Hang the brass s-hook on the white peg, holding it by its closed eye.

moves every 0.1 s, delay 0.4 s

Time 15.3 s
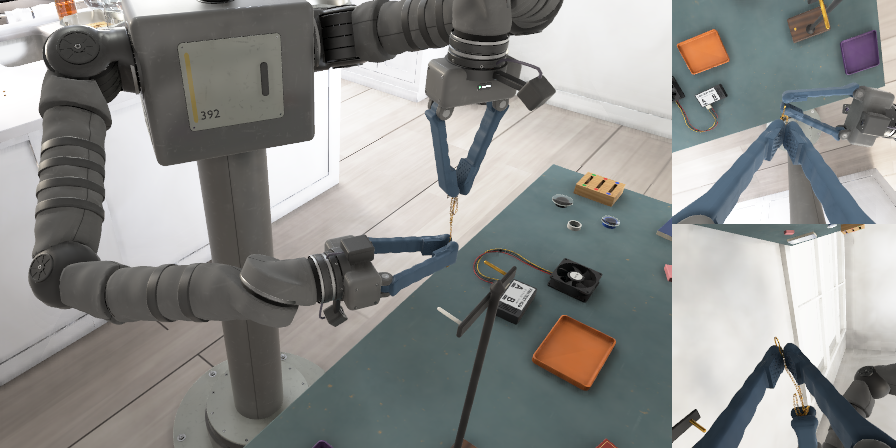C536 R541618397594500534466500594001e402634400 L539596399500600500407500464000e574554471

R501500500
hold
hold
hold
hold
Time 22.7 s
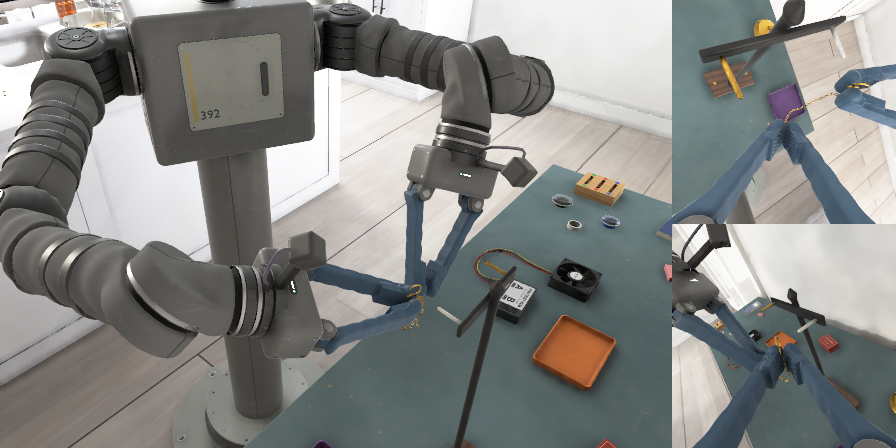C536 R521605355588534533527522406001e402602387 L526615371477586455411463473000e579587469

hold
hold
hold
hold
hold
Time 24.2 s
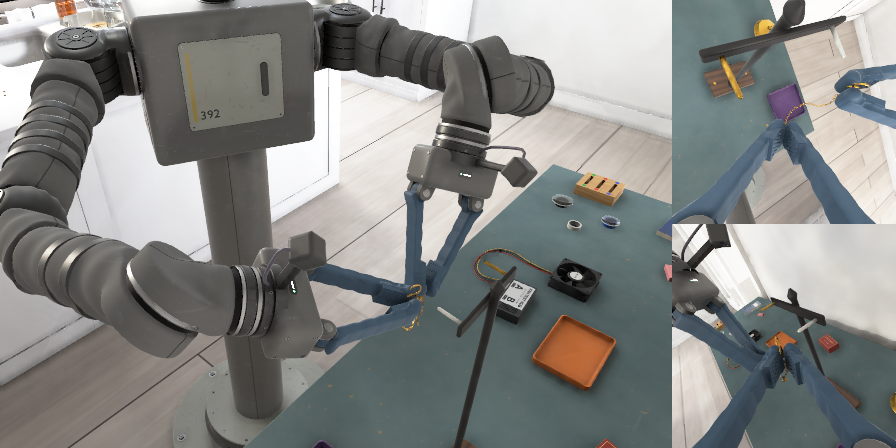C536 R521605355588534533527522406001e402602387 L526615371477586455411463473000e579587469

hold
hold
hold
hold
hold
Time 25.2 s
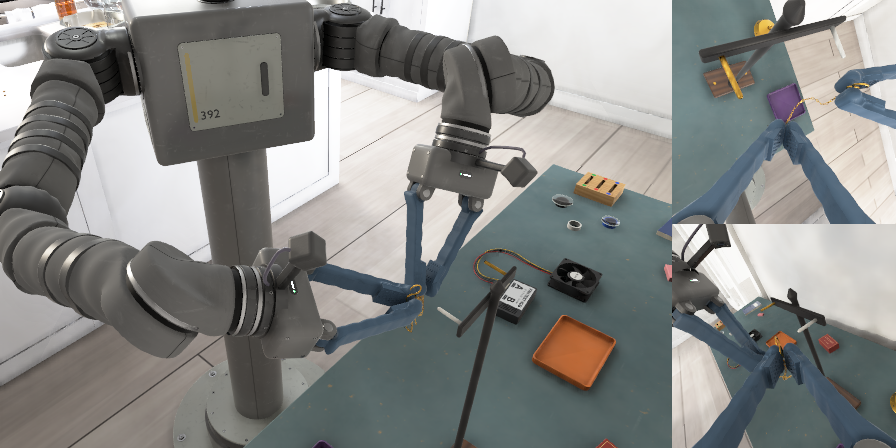C536 R521605355588534533527522406001e402602387 L526615371477586455411463473000e579587469

hold
hold
hold
hold
hold
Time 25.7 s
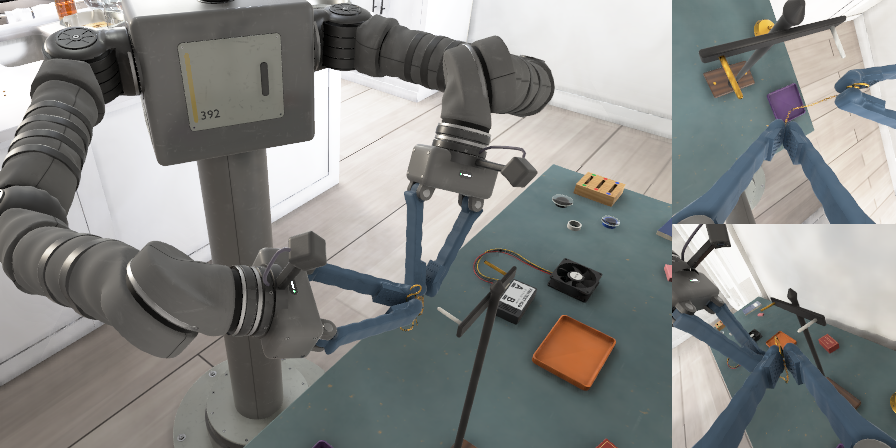C536 R521605355588534533527522406001e402602387 L526615371477586455411463473000e579587469

hold
hold
hold
hold
hold
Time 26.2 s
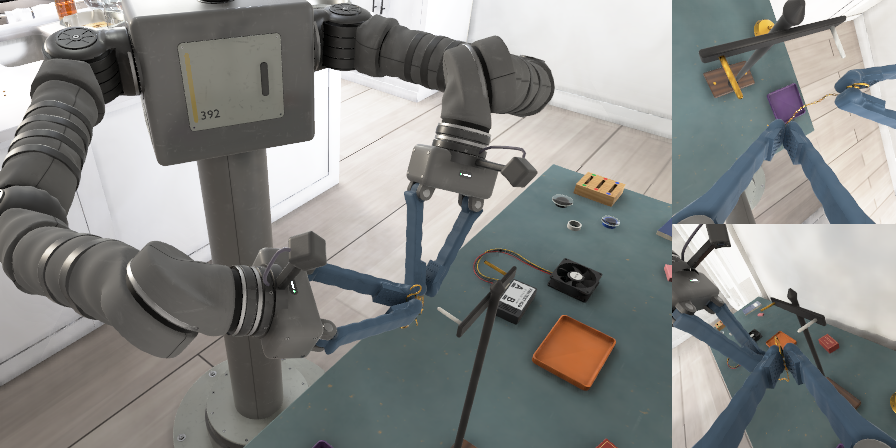C536 R521605355588534533527522406001e402602387 L526615371477586455411463473000e579587469

hold
hold
hold
hold
hold
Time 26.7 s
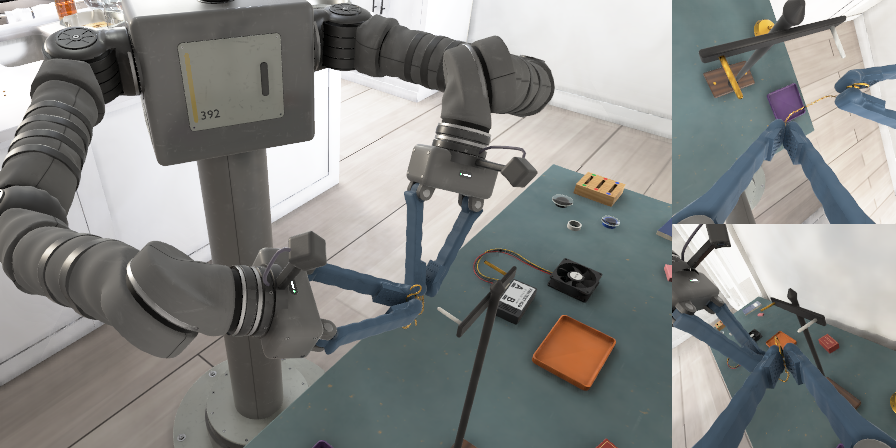C536 R521605355588534533527522406001e402602387 L526615371477586455411463473000e579587469

hold
hold
hold
R505503496 L500500500500500500540
R509506493
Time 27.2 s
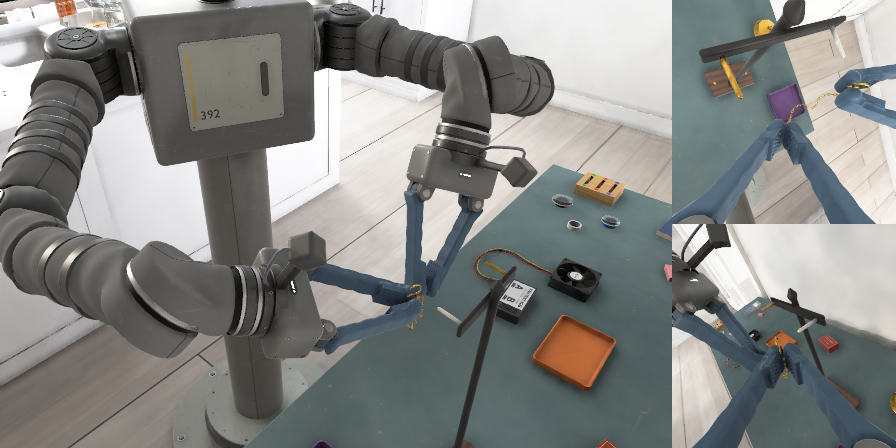C536 R521605355588534533527522406001e402602387 L526615371477586455411463473000e579587469

R512507491
R511505491
R509503493 L500499501
R508503493 L501498502
R507502494 L503495506
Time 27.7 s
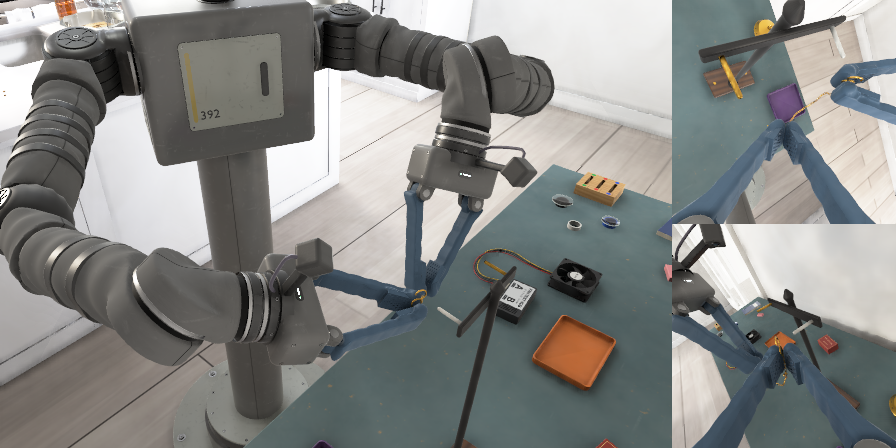C536 R523606354588534534528522406001e405602387 L526615371477586455411463473000e578587469

R506502494 L506492511
R507502494 L508488515
R507502494 L509487518
R505502495 L509487517
R504501497 L508489516
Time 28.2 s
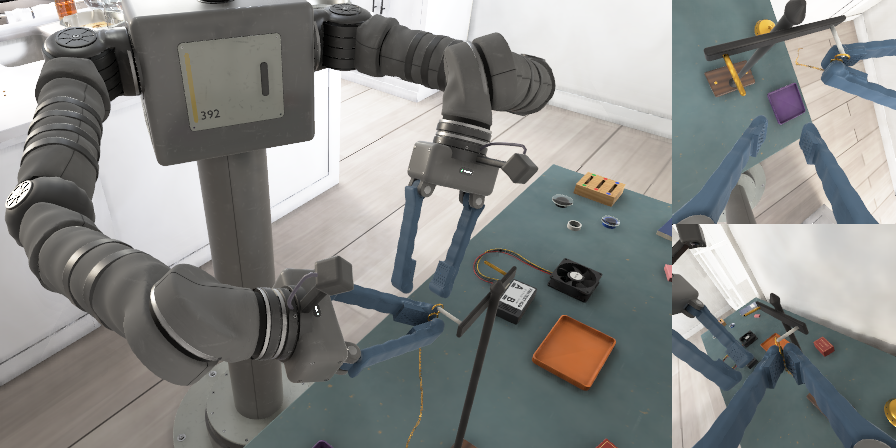C536 R526607350588534534527522406001e411599388 L526614372477586455411463473040e579587469

R502501498 L506491512
R501501499 L504494508
L502496504
hold
hold
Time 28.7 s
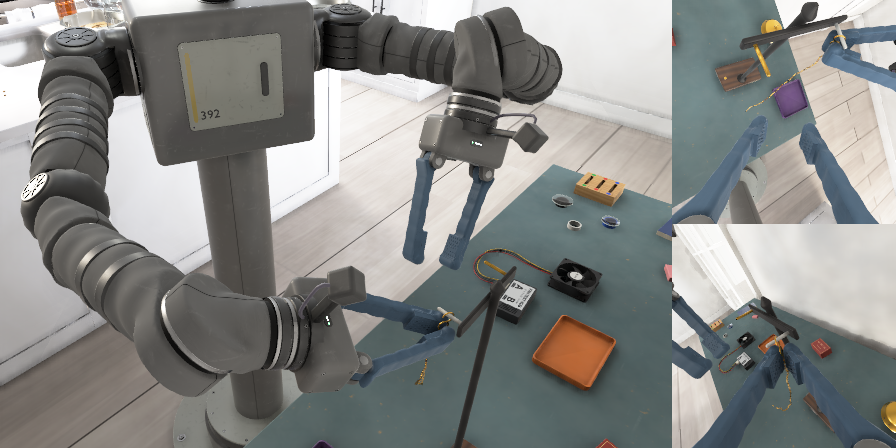C536 R529608348588534533527522406001e416597389 L530608379477586455411463473040e583584475

hold
hold
hold
hold
hold
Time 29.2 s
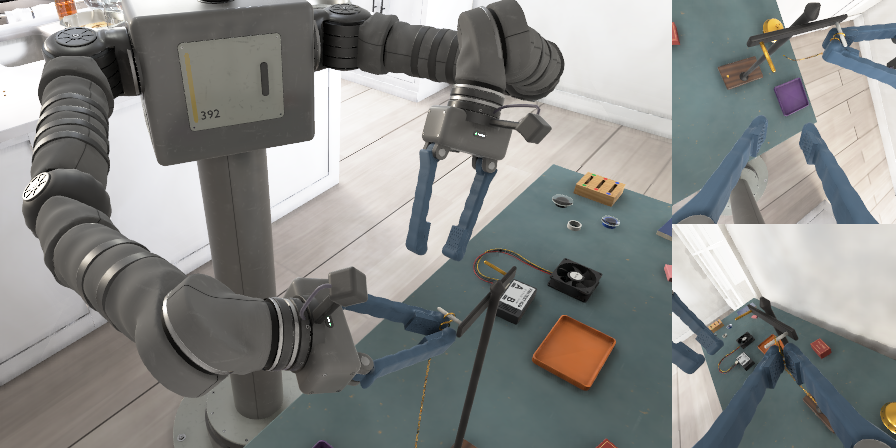C536 R529608348588534533527522406001e417597389 L531607381477586455411463473040e584584477

hold
hold
hold
hold
hold
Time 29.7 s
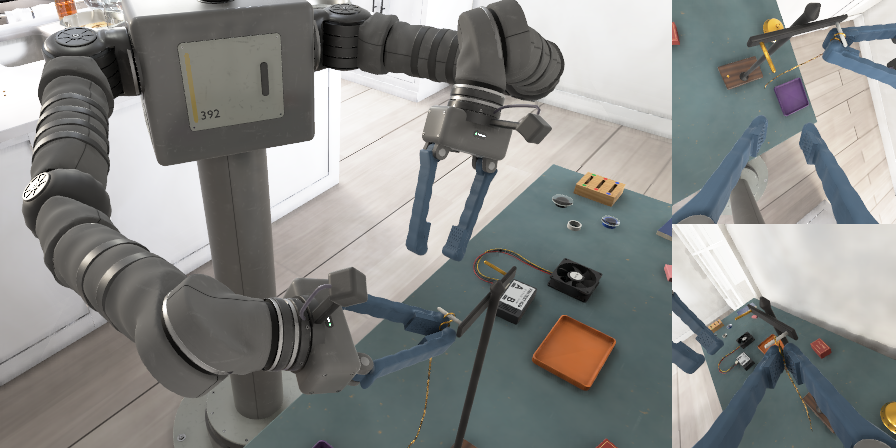C536 R529608348588534533527522406001e417597389 L531607381477586455411463473040e584584477

hold
hold
hold
hold
hold
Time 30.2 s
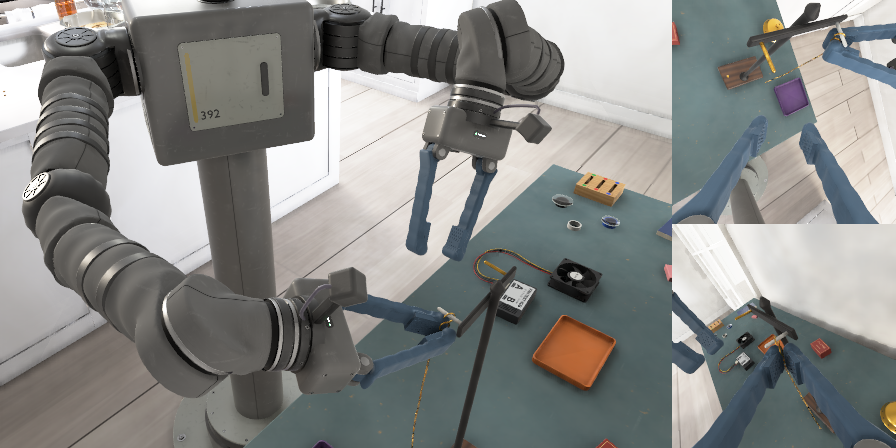C536 R529608348588534533527522406001e417597389 L531607381477586455411463473040e584584477

hold
hold
hold
hold
hold
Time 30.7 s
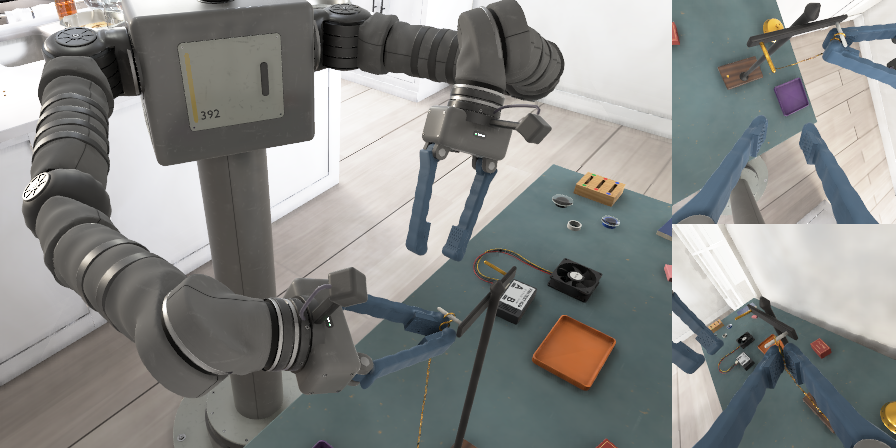C536 R529608348588534533527522406001e417597389 L531607381477586455411463473040e584584477

hold
hold
hold
hold
hold
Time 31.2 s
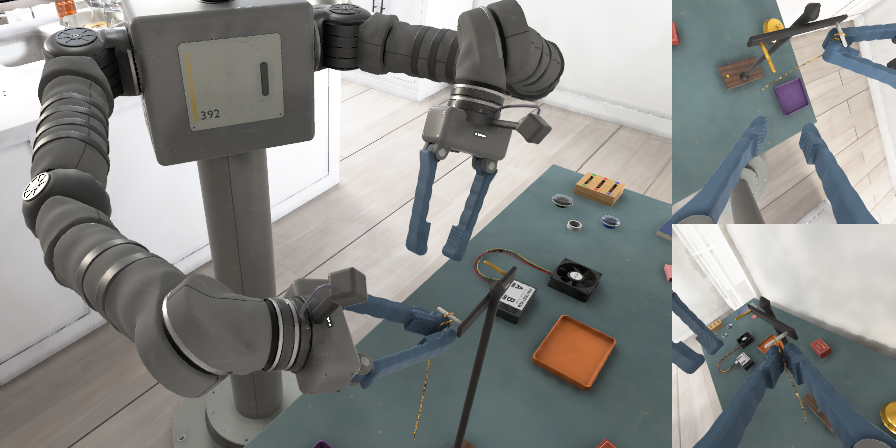C536 R529608348588534533527522406001e417597389 L531607381477586455411463473040e584584477

hold
hold
hold
hold
hold
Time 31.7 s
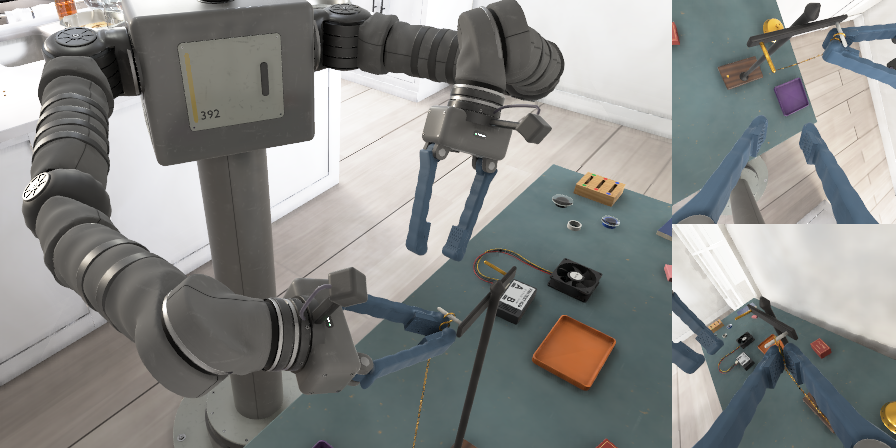C536 R529608348588534533527522406001e417597389 L531607381477586455411463473040e584584477

hold
hold
hold
hold
hold
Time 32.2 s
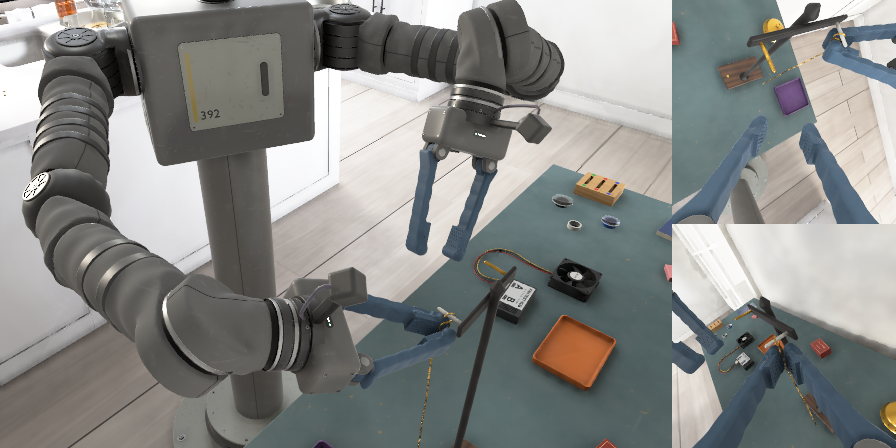C536 R529608348588534533527522406001e417597389 L531607381477586455411463473040e584584477

hold
hold
hold
hold
hold
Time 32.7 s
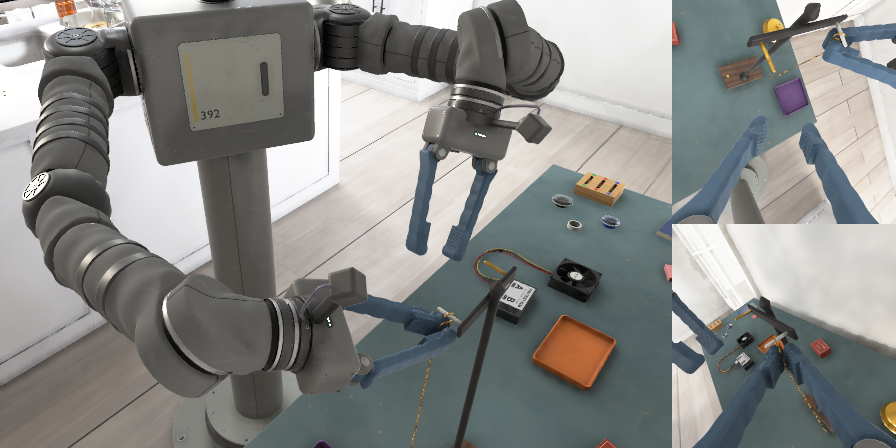C536 R529608348588534533527522406001e417597389 L531607381477586455411463473040e584584477

hold
hold
hold
hold
hold
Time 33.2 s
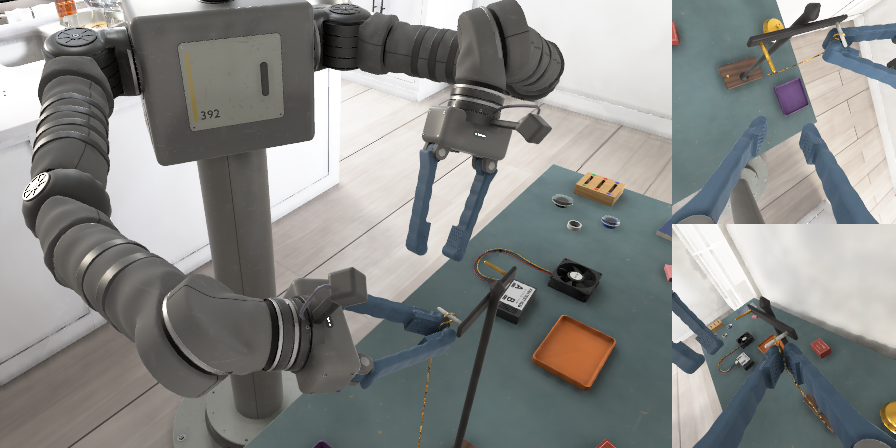C536 R529608348588534533527522406001e417597389 L531607381477586455411463473040e584584477

hold
hold
hold
hold
hold
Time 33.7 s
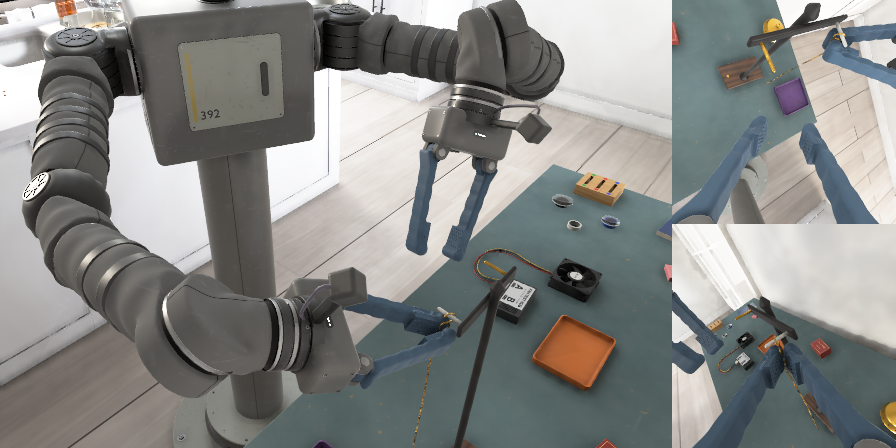C536 R529608348588534533527522406001e417597389 L531607381477586455411463473040e584584477

hold
hold
hold
hold
hold
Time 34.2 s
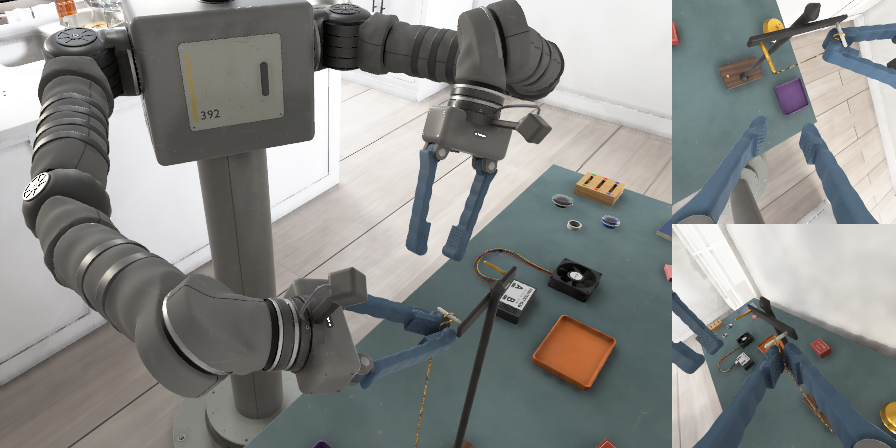C536 R529608348588534533527522406001e417597389 L531607381477586455411463473040e584584477

hold
hold
hold
hold
hold
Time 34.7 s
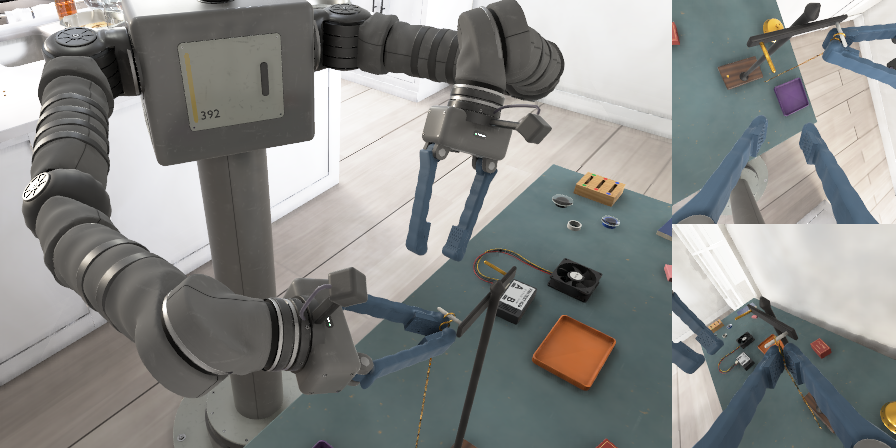C536 R529608348588534533527522406001e417597389 L531607381477586455411463473040e584584477

hold
hold
hold
hold
hold
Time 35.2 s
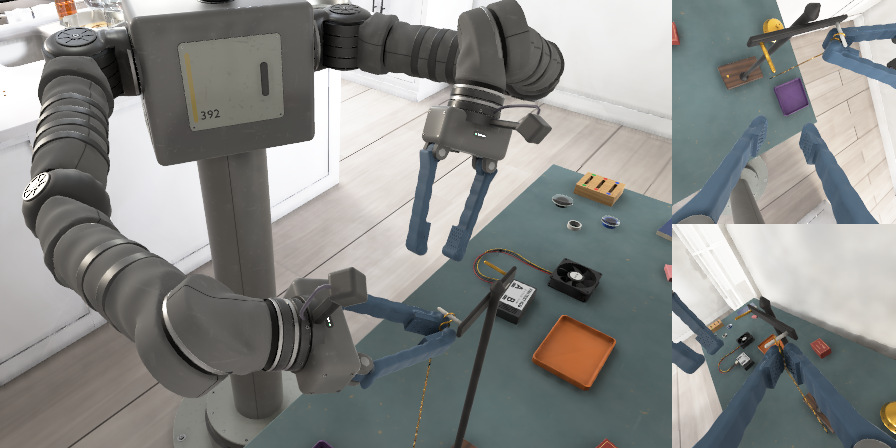C536 R529608348588534533527522406001e417597389 L531607381477586455411463473040e584584477

hold
hold
hold
hold
hold
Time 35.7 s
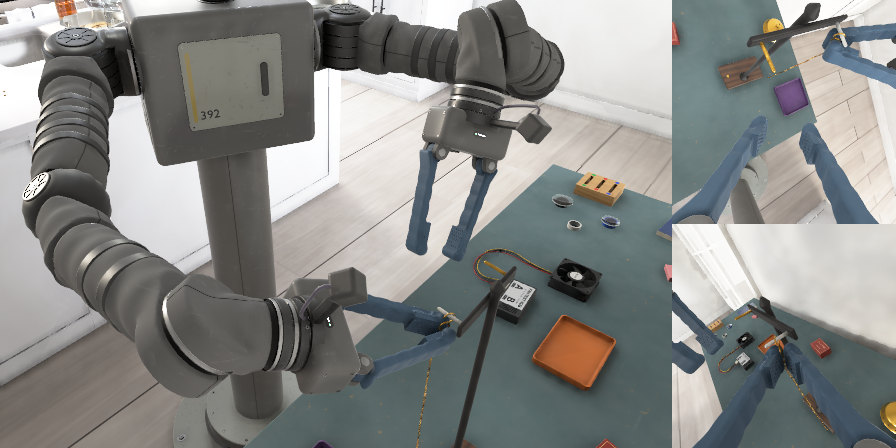C536 R529608348588534533527522406001e417597389 L531607381477586455411463473040e584584477

hold
hold
hold
hold
hold
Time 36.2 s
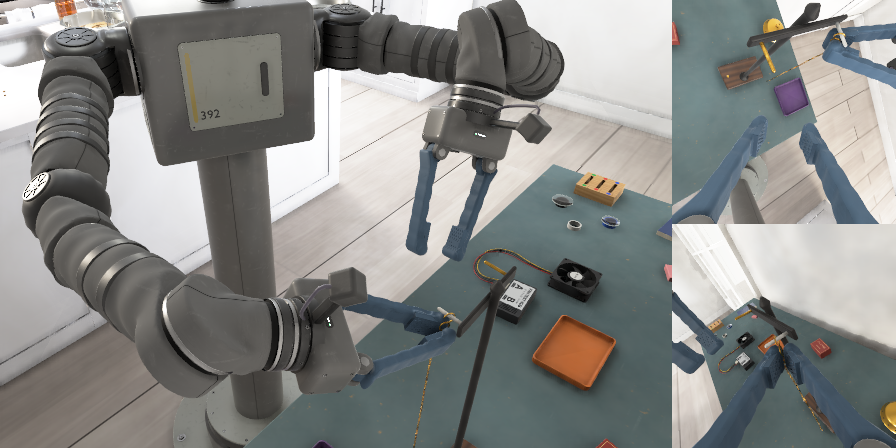C536 R529608348588534533527522406001e417597389 L531607381477586455411463473040e584584477

hold
hold
hold
hold
hold
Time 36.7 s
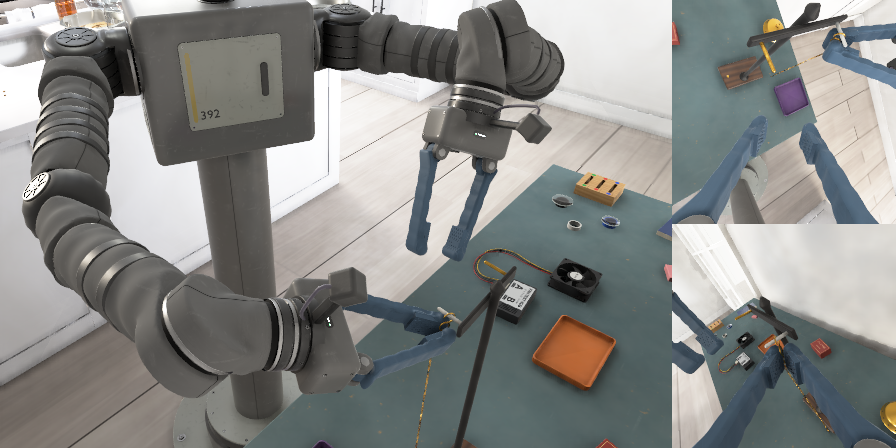C536 R529608348588534533527522406001e417597389 L531607381477586455411463473040e584584477

hold
hold
hold
hold
hold
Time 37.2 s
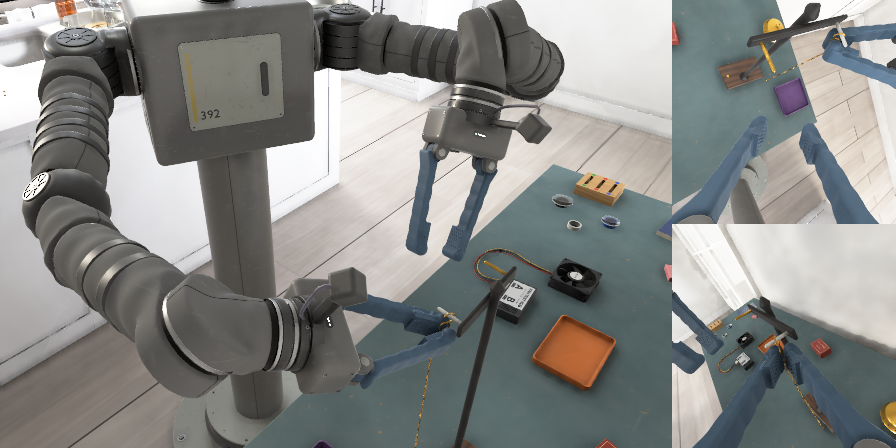C536 R529608348588534533527522406001e417597389 L531607381477586455411463473040e584584477

hold
hold
hold
hold
R500500500500500500510
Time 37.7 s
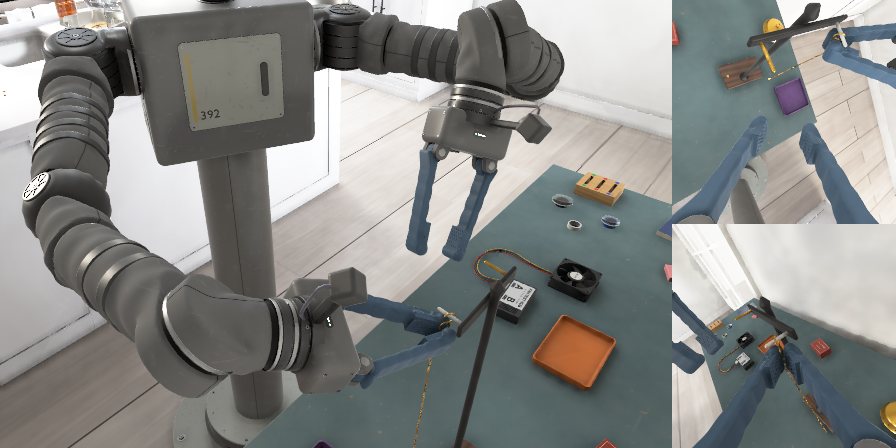C536 R529608348588534533527522406001e417597389 L531607381477586455411463473040e584584477

hold
R498500500
R495499498
R490497497
R485494495500500500492
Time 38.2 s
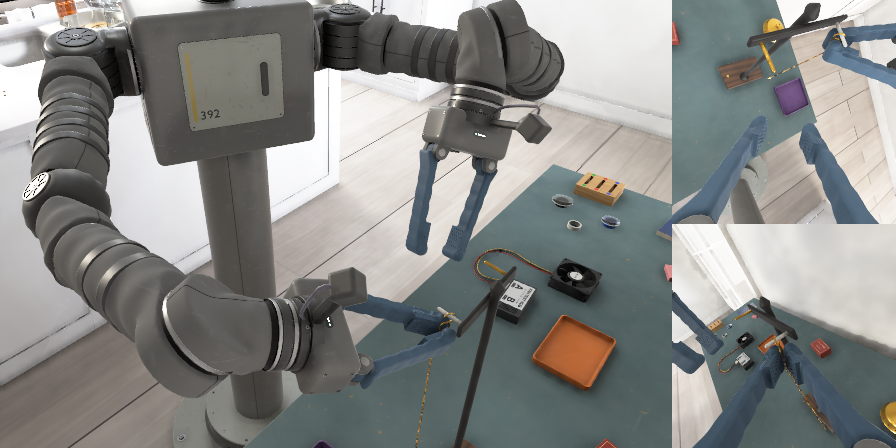C536 R529608348588534533527522406001e417597389 L531607381477586455411463473040e584584477

R479492495
R473489495
R466487496
R461484498
R461484500
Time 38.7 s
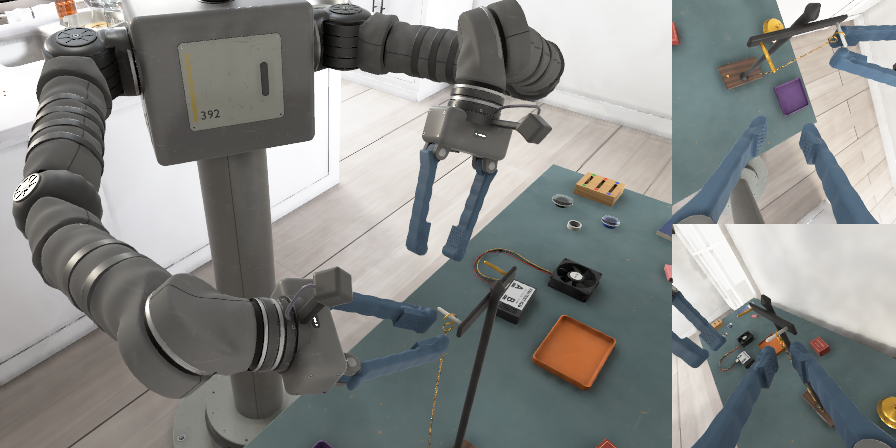C536 R525607347588534533527522406016e414597388 L531607381477586455411463473040e584584477

R465485501
R475489502
hold
R495498501
hold
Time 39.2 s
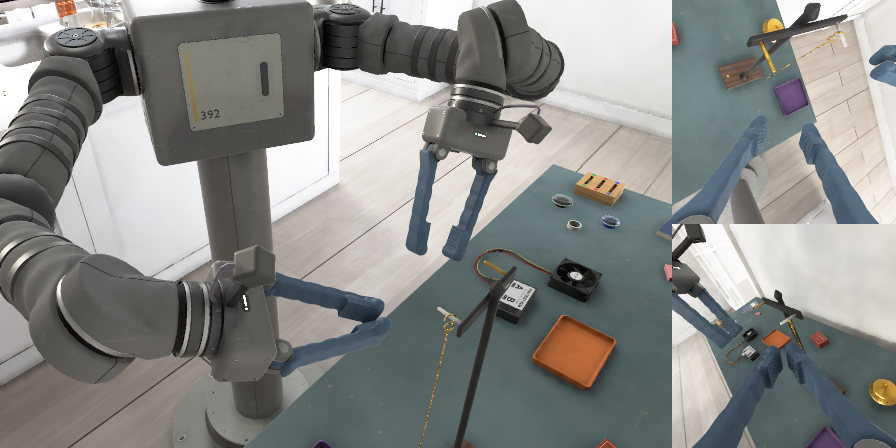C536 R510601346588534533527521406006e400597386 L531607381477586455411463473040e584584477

hold
hold
hold
hold
hold
